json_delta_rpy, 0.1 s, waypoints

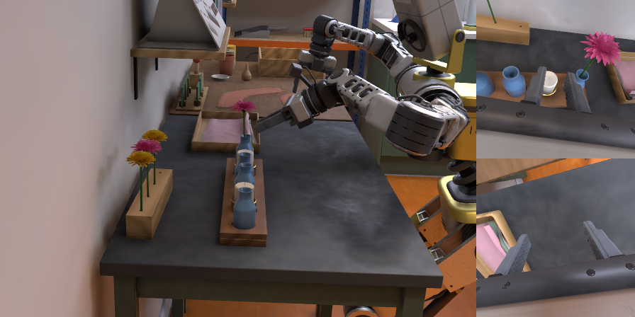R 352 -325 912, 17 2 -98, -98 -11 -17, 80. L 453 216 952, 85 -8 -52, -9 -100 0, 29. Base. Camera 346 1585 1352, 11 -94 -33, -99 -13 3

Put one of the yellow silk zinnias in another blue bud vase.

{"right": {"position": {"x": 0.2, "y": -0.3, "z": -0.1}, "rotation": {"roll": 0.3, "pitch": -0.3, "yaw": 0.0}}, "left": {"position": {"x": 10.0, "y": 30.7, "z": 1.1}, "rotation": {"roll": -0.2, "pitch": -1.5, "yaw": -2.3}}}
